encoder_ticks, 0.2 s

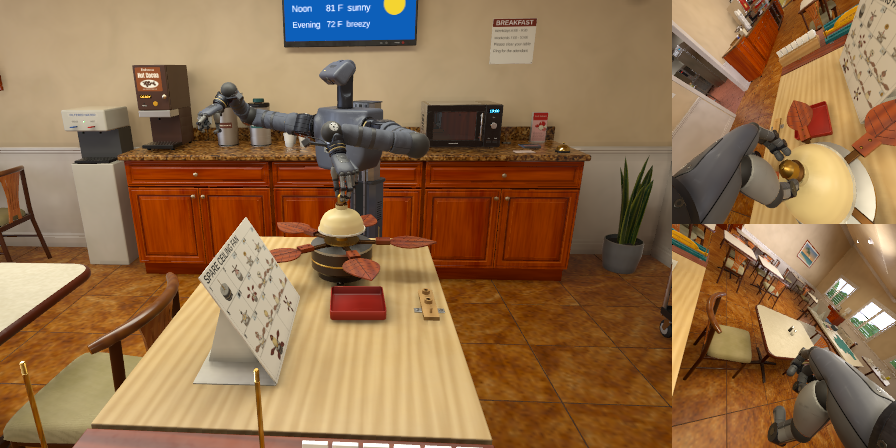R joints 112 78 -82 112 79 -77 35, 519 -369 1175, 17 0 -98, 98 1 17, 29, tips 16 16 107, 16 77 108, 6 44 74, -10 40 66, -22 39 59. L joints 88 58 -78 99 53 -108 97, 561 397 1038, 1 0 -100, -42 -91 0, 34, tips 15 -22 124, 23 -71 125, 7 -72 126, -10 -41 66, -22 -39 59. Torso joints 676. Base. Camera 1705 1344 1437, -72 -61 -32, -64 76 -1
3324,2931,1110,3321,2946,1177,2447,29,16,16,107,16,77,108,6,44,74,-10,40,66,-22,39,59,3052,2709,1163,3180,2655,817,3150,34,15,-22,124,23,-71,125,7,-72,126,-10,-41,66,-22,-39,59,676,0,0,2048

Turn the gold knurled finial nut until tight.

3325,2931,1110,3322,2946,1177,2447,30,15,16,107,16,77,108,6,44,73,-10,40,66,-22,40,59,3051,2710,1163,3180,2656,818,3149,24,15,-27,124,23,-66,125,7,-66,126,-10,-40,65,-21,-39,59,676,0,0,2048
